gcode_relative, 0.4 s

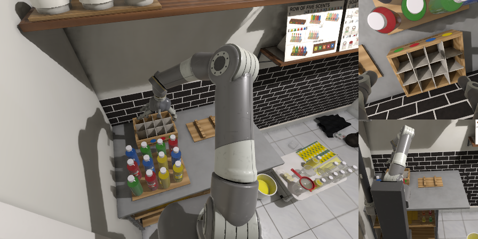R 676 101 288, 13 6 -99, 28 96 9, 140, tips 0 -83 177, 30 122 160, 0 80 179, -30 119 162. Base. Camera 16 139 1027, 63 -15 -76, -23 -97 0

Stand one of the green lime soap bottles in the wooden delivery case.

G91 G1 X-12.9 Y2.8 Z18.5 A-0.1 B-0.6 C-3.0 S114.5
M100 (thumb) 0.0 6.9 -1.0
M100 (middle) 0.0 -15.7 -0.1
